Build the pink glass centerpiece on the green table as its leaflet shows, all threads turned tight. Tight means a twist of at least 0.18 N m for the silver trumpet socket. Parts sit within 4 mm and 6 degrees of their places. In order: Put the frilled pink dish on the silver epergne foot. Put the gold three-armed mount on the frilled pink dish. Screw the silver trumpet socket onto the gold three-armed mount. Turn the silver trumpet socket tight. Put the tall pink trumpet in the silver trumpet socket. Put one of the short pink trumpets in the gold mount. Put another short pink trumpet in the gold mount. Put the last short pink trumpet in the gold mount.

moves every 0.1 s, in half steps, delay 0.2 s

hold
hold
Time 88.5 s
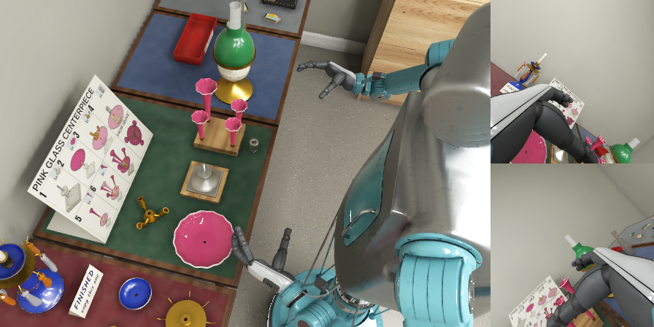C558 R559759480412500452453490587096t515488623i523605624m506606625e648712452 L517745350498502600600504501096t515512623i524395624m506394625e589726253

Li501500500
Li502500500m501500500
Lm502500500
hold
hold
Li501500500
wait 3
Ri501500500
Ri502500500m501500500
Rm502500500
Rm502500500
hold
Ri501500500
hold
Ri501498501 Li500502501
R496484493502502494500t500505501i500491501m500494500 L500488500495500494500t500495501i500509501m500506500
R492460479505504483500t500511501i500486501m500488500 L500472500489500488500t500489501i500515501m500512500
R485436465508506473500t500511501i500488500m500488500 L501464498486502483500t500489501m500512500
R482420455509506467500t500513500i500490499m500488500 L501464498488502484500t500487500i500510499m500512500
R480414453512504466500t500512500i500489500m500488500 L500474500491500489500t500488500i500511500m500512500
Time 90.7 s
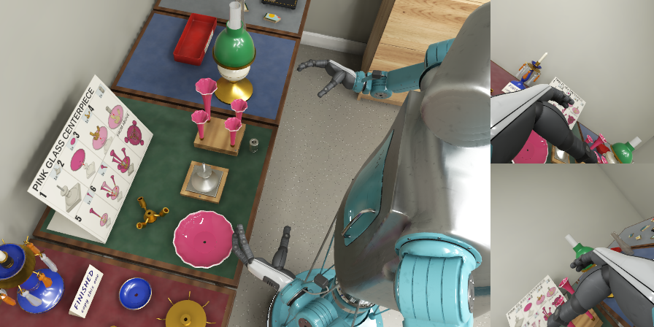C558 R558756479412506454453492588091t515493624i524597626m506601625e653707452 L517742350499506600600500501091t515507624i524404626m506399625e589725251

R478414452516502467500t500512500i500488500m500488500 Lt500488500i500512500m500512500
R481418457520498468500t500513500i500487500m500488500 Lt500487500i500512500m501512500
R483422464523494471500t500511500i500495500m500489500 Lt500489500i500505500m501511500
R485434471526488476500t500508500i500495500m500495500 Lt500492500i500504500m500505500
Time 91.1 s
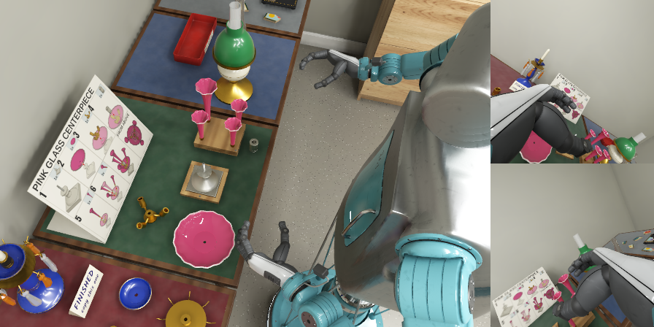C558 R554739469415532459455495589062t515508624i524583625m506586625e666696446 L517737350500513599600492501061t515492624i524418625m506414625e585722246

R488448482528484483500t500502500m500495500e501470519 Lt500498500i500502500m500504500
R491460489528480489500t500498500i500499500m501500500e498480516 Lt500502500i500501500m500501500
R495466494529478494500t500504499i500497499m500496499e497490510 Lt500496499i500503499m500504499
R497472497530476496500t500502500i500499500m500499500e498494508 Lt500498500i500501500m500501500
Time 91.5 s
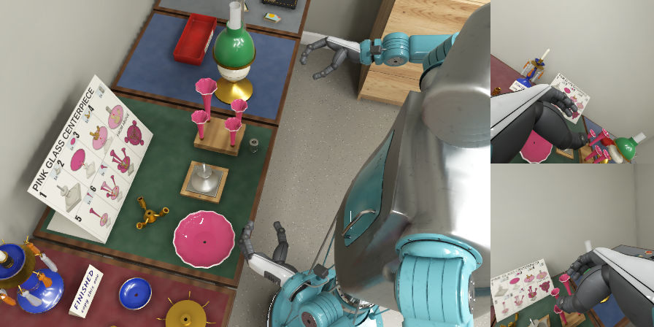C558 R552727463424552461449489585044t515518624i524576625m506577625e669690446 L517737350500512599600492501043t515482624i524424625m507424625e585722246

R496476499529474500500t500505500i500498500m500497500e495494511 Lt500495500i500503500m500503500
R498478499528474504500t501510499i499495500m500495499e493496509 Lt500490499i499505500m500505499
R499480502527474508500t500499500i500501500m500501500e497514497 Lt500501500i500499500m500499500
R499482502526474512500t500497500m500502500e490552478 Lt500503500m500498500
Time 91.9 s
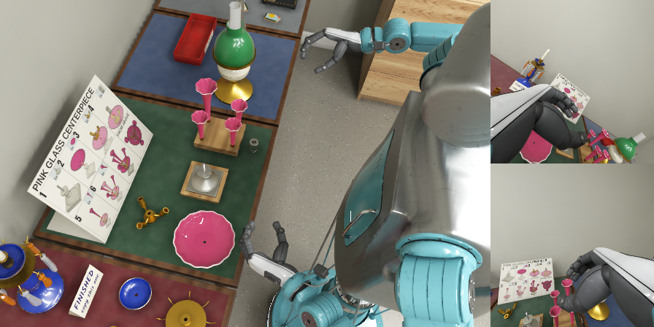C558 R551720462434565462433473569039t515520624i524573625m506574625e669688448 L517737350500512599600492501039t515480624i524426625m507426625e585722246

R499484502523474515500e479586463
R500486500522472517500e466598459
R500488500522472519500e461584470
R499488502521472521500
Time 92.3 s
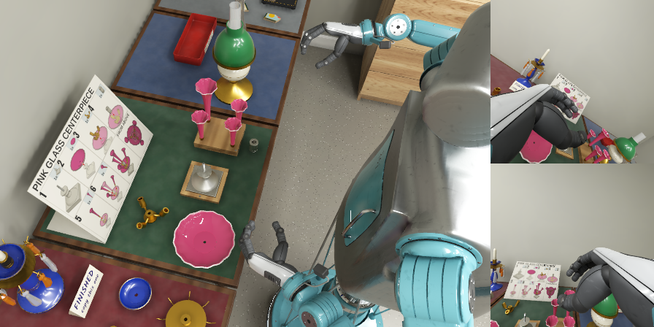C558 R551716463437567462425457549039t515520624i524574625m506574625e667698444 L517737350500512599600492501039t515480624i524426625m507426625e585722246

R499490504519474520500
R499490504520474518500
R499490502520474518500
R499490502522474519500
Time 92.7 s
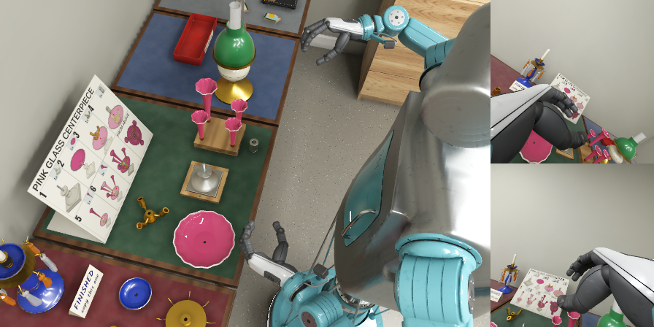C558 R551714463435564459424442529040t515519624i524574625m506574625e658712440 L517737350500512599600492501040t515481624i524426625m507426625e585722246

R501490502522474519500
R501488504520474518500
R499488504518474518500
R499492502516478517500
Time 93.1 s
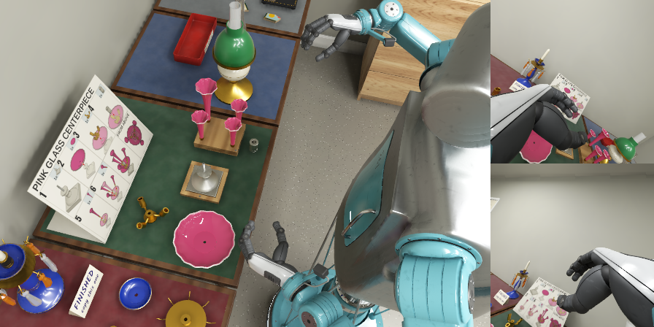C558 R551711463434561456431428502040t515519624i524574625m506574625e651717443 L517737350500512599600492501040t515481624i524426625m507426625e585722246

R499494502513482512500
R499496502509488507500
hold
hold
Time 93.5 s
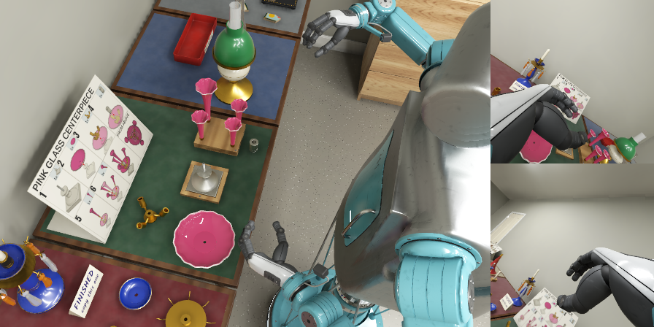C558 R551709464435559452442421482040t515519624i524574625m506574625e644719447 L517737350500512599600492501040t515481624i524426625m507426625e585722246

B501499502
B506492512
B514481530
B522470546
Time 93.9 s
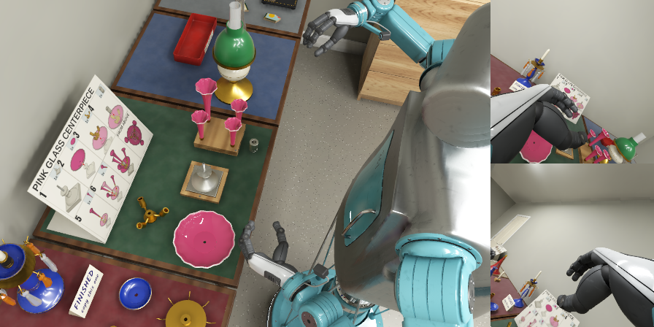C558 R551709464435559452443421479040t515519624i524574625m506574625e643718448 L517737350500512599600492501040t515481624i524426625m507426625e585722246

B527464555
B527465554
B522471544
B513482527
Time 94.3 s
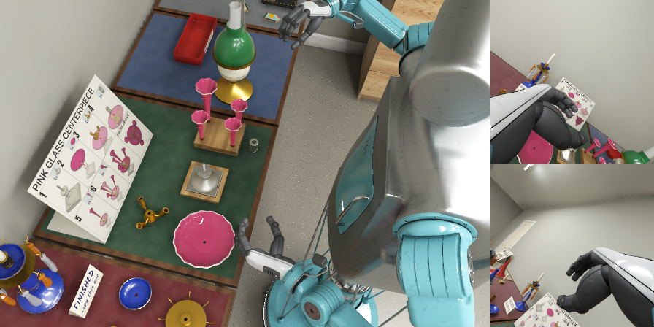C558 R532709471442559444446421473040t515519624i524574625m506574625e626718467 L512737353487512598599492514040t515481624i524426625m507426625e593722259

hold
hold
hold
hold
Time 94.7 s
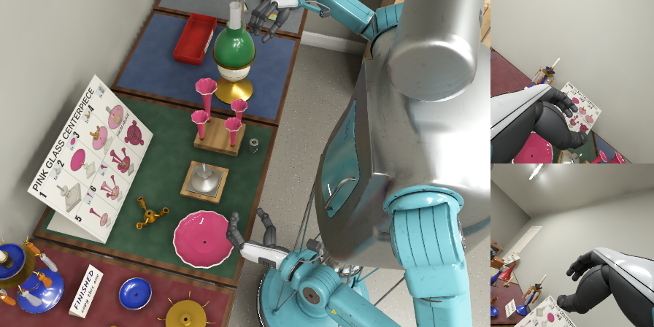C558 R517709475447559439448421468040t515519624i524574625m506574625e611718479 L508737356479513597597492523040t515481624i524425625m507426625e598722270

hold
hold
hold
hold
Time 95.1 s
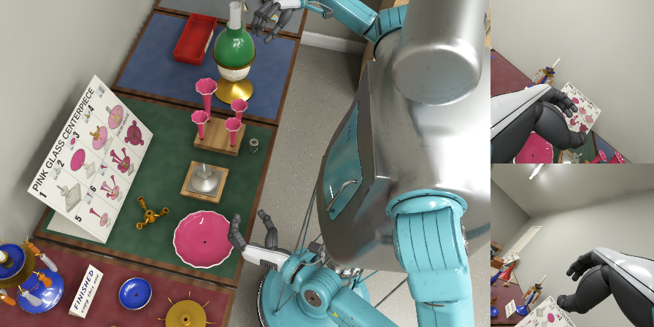C558 R518709474447559439448421468040t515519624i524574625m506574625e612718478 L509737356479512597597492522040t515481624i524425625m507426625e598722269

hold
hold
R500502500 L500502500
R500506500e493516494 L500506500e502506501
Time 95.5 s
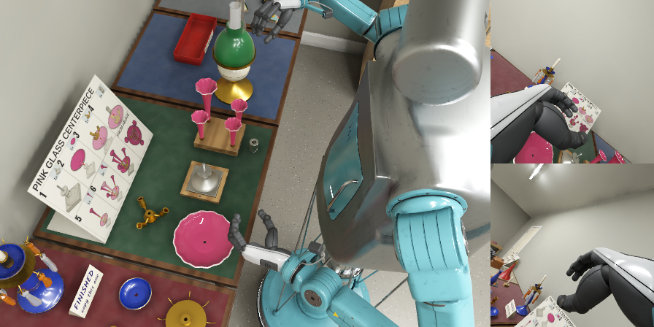C558 R518709474447559439448421468040t515519624i524574625m506574625e612718478 L509737355479512597597492522040t515481624i524425625m507426625e598722269

R500516500e487532488 L500516500e501516502
R500524500e483544487 L500524500e503526503
R500532500e485550487 L500532500e503534503
R500540500e485554487 L500540500e501540502
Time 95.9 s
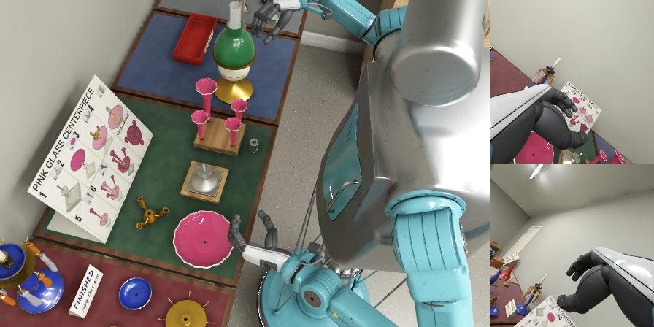C558 R518710474447559439448421468040t515519624i524574625m506574625e610722477 L509739356479512597597492522040t515481624i524425625m507426625e598724269

R500548500e487556488 L500548500e501542502
R500554500e487556486 L500554500e501544504
R500550500e489554488 L500550500e501542502
R500544500e491548493 L500544500e499542502
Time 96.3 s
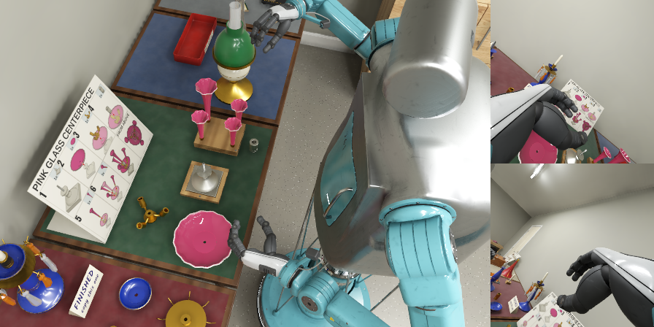C558 R518719474447559439448421468040t515519624i524574625m506574625e607733474 L509748355479512597597492522040t515481624i524425625m507426625e598732270

R500542500e493546496 L500542500e500540500
R498542499e493546496 L500542500e499540502
R498540499e493546496 L500540500e499540502
R500540500e493546496 L500540500e499540502
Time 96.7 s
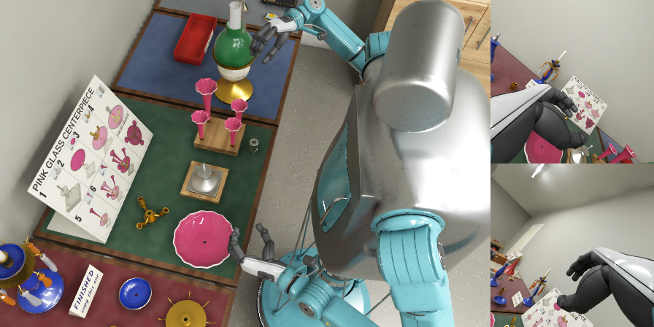C558 R518728474447559439448421468040t515519624i524574625m506574625e605744472 L509757355479512597597492522040t515481624i524425625m507426625e599741270

R500540500e493546496 L500540500e500540500
R500542500e493546496 L500544500e499540502
R500542500e493546496 L500542500e499540502
R500544500e493546496 L500544500e499540502
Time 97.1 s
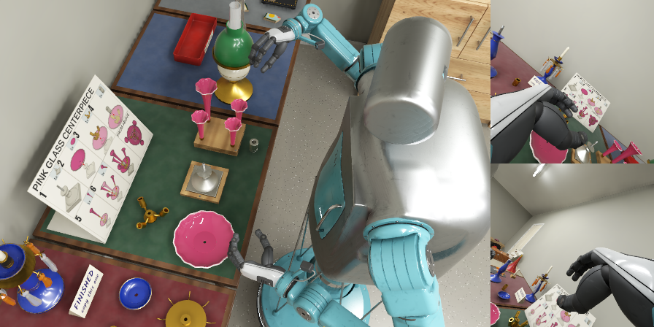C558 R518738474447559439448421468040t515519624i524574625m506574625e604754471 L509767355479512597597492522040t515481624i524425625m507426625e599750271

R500542500e495546496 L500542500e500540500
R500542500e493546496 L500542500e500540500
R500544500e493546496 L500544500e499540502
R500546500e493546496 L500544500e499540502
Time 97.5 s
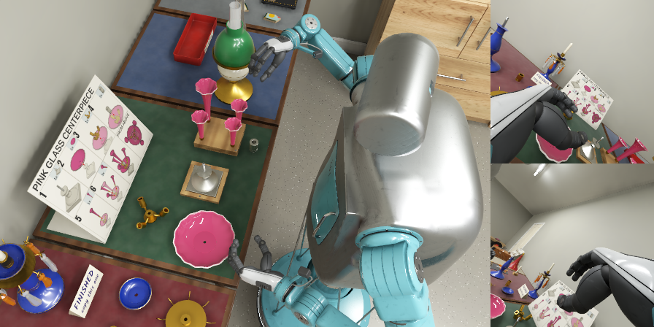C558 R518747474447559439448421468040t515519624i524574625m506574625e603764470 L509776355479512597597492522040t515481624i524425625m507426625e599758271

R500544500e493546496 L500544500e500540500
R500542500e493546496 L500542500e498538499
R500542500e493544496 L500542500e498538499
R500542500e493544496 L500540500e500538500
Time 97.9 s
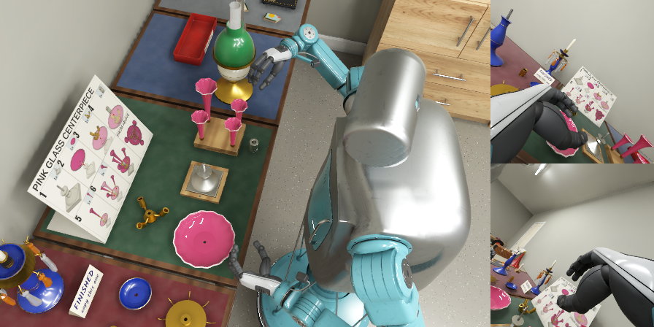C558 R518757474447559439448421468040t515519624i524574625m506574625e601774469 L509785355479512597597492522040t515481624i524425625m507426625e599767271

R500542500e493546496 L500542500e499538502
R500542500e491546495 L500544500e498538501
R500542500e491546495 L500542500e498536499
R500540500e491544495 L500540500e498536499
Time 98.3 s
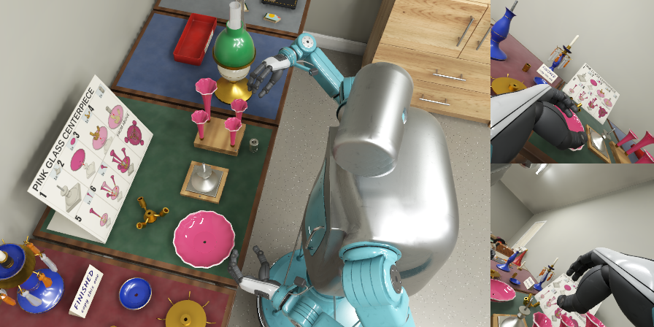C558 R518766474447559439448421468040t515519624i524574625m506574625e600783468 L509794356479512597597492522040t515481624i524425625m507426625e598775271

R500536500e492544498 L500536500e500534500
R500528500e492540500 L500528500e502532501
R500516500e492528500 L500518500e502522501
R500506500e492514498 Le500510500
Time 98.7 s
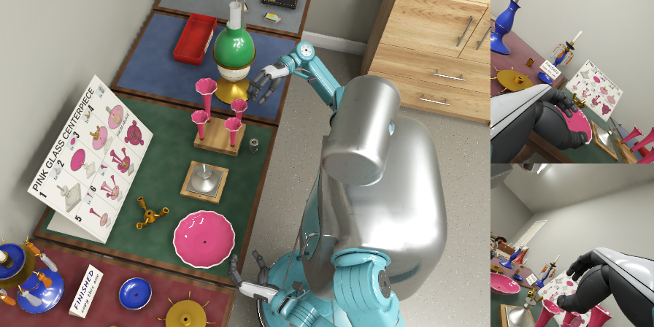C558 R518774474447559439448421468040t515519624i524574625m506574625e598793467 L509803355479512597597492522040t515481624i524425625m507426625e598782271

R502502501
hold
hold
hold
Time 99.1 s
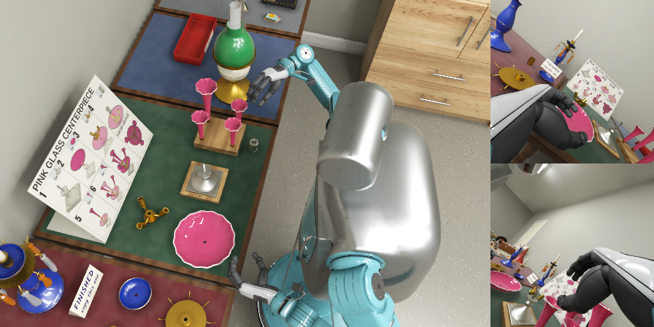C558 R518776474447559439449421468040t515519624i524574625m506574625e597797467 L509805355479512597597492522040t515481624i524425625m507426625e598785271

R498494491510496503500 L471510494500508492500t500499500i500501500m500501500
R497484482519494507500 L437516488499516483500t500493500i500506500m500506500
R493482479521494508500 L416520482497518474500t500496500i500505500m500504500
R496484486517494507500 L413518483494518469500t500491498m500503499e362488444
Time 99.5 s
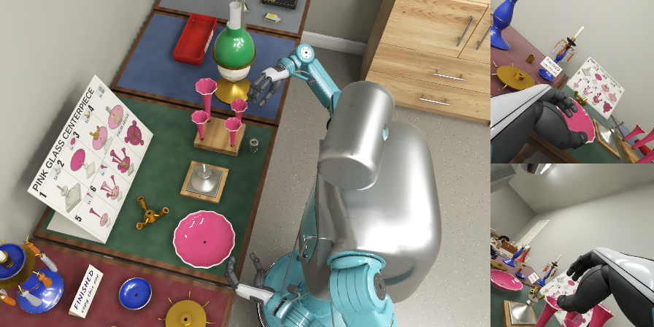C558 R518775473447561441450421463040t515519624i524574625m506574625e597797467 L505806355483513598598489519039t515480624i524426625m507426625e595786269

R500492494 L421512486490516468500t499500500m500501500
R499498498 L433508487489512468500t500498500i500504500m500504500
L445502488487508467500
L456498494485506466500t500497500i500504500m500504500
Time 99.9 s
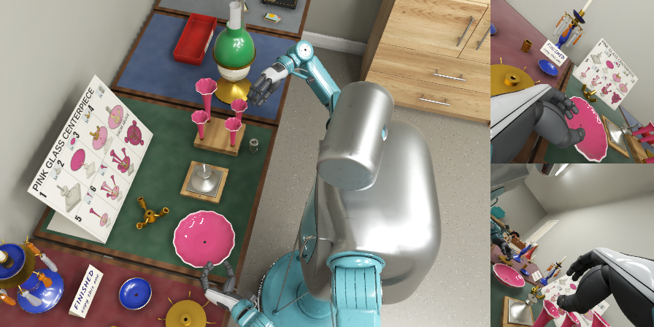C558 R517773471446564445455423454040t515519624i524574625m506574625e596796469 L490809352497519598595471509028t515474623i524430625m507430624e566784257

L461494497483504466500i500503500m500503500
L464494496480502467500t500497500
L468496497480504467500t501490498i499505499m500505499
L469498499480504467500t500500501i500501500m500500501
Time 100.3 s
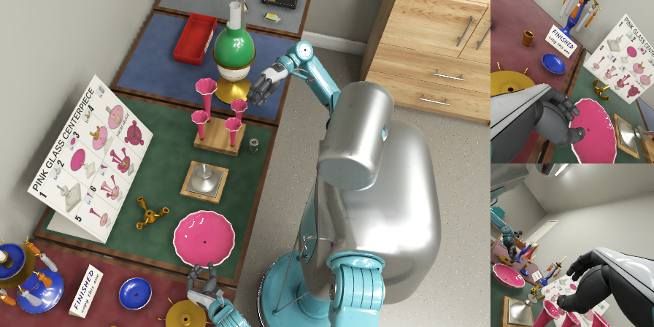C558 R517773471446564445455423454040t515519624i524574625m506574625e595796469 L479809350508530595584446510022t515472624i524435625m507435625e550780255

L468498501478502469500t500497500i500502500m500502500
L470500502477502471500t499504502i501498501m500498501
L472504502475502472500t500502500
L474506505474502474500i500498500
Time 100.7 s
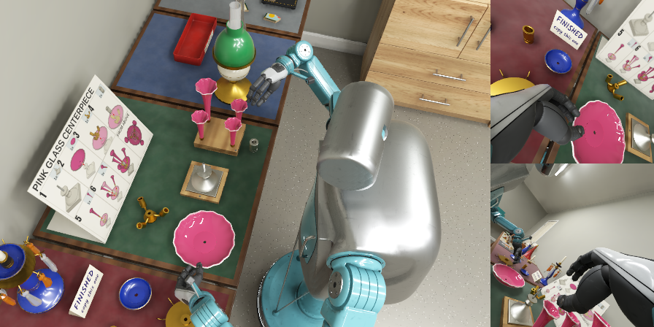C558 R517773471446564445455423454040t515519624i524574625m506574625e595796469 L473809349517539590571432516017t515469624i524437625m507437625e536779260

L475508507472500473500
L477510508472500475500
L477510508472502475500
L477510508472502475500
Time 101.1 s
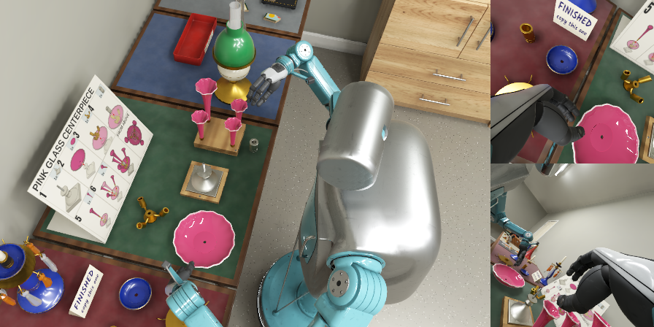C558 R517773471446564445455423454040t515519624i524574625m506574625e595796469 L467811350528552580554422531020t515471624i524436625m507436625e522778269

L477510508471500477500
L480512511473500480500
L494516519480500484500
L507520525488500490500
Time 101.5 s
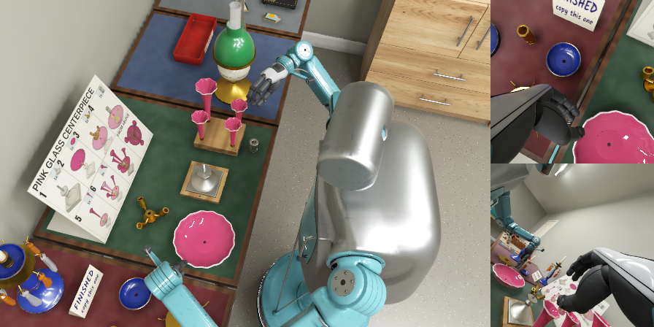C558 R517773471446564445455423454040t515519624i524574625m506574625e595796469 L463813351539561569541422547020t515471624i524436625m507436625e510775280

L507516519495500496500
L502506507
hold
hold
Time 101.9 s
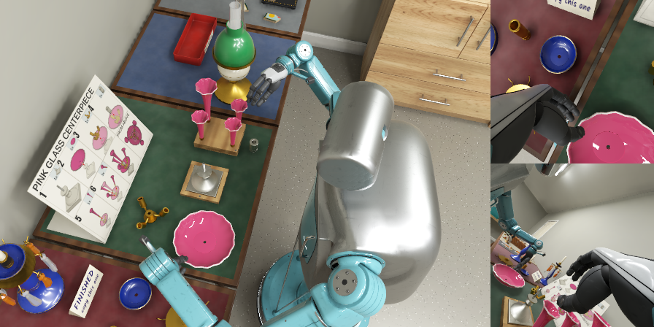C558 R517773471446564445455423455040t515519624i524574625m506574625e595796469 L463817355543564563536423553020t515471624i524436625m507436625e505775288

hold
L505508510
L511518520
L515522527
L517520528
L514518523
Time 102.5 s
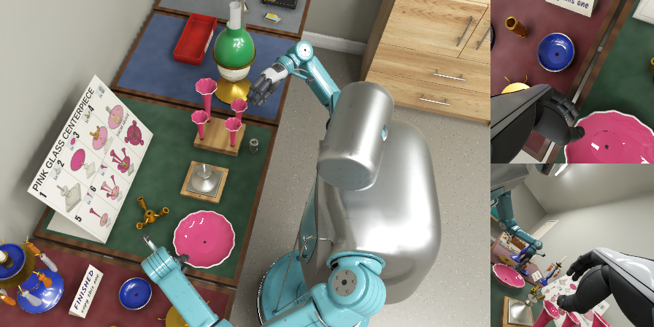C558 R517773471446564445455423455040t515519624i524574625m506574625e595796469 L464818357543564564536423553020t515471624i524436625m507436625e506776289

L510514515t500498500i500502500m500503500
L507508510t500496500i500505500m500505500
L505504506500502500500m500505500
Lt500496500i500505500m500499500
